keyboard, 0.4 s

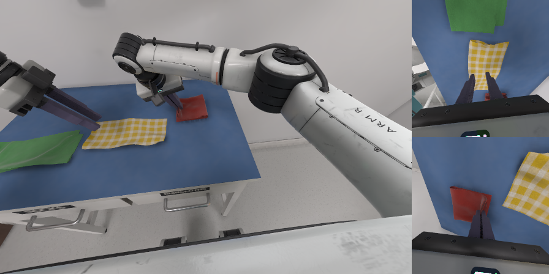R -106 355 437, 20 88 42, -95 28 -12, 3. L -332 298 296, 40 91 14, -34 0 94, 32. Base. Head -7 52. Camera 1148, 0 78 62, 100 0 0

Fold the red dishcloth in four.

R> a3 f5 z10
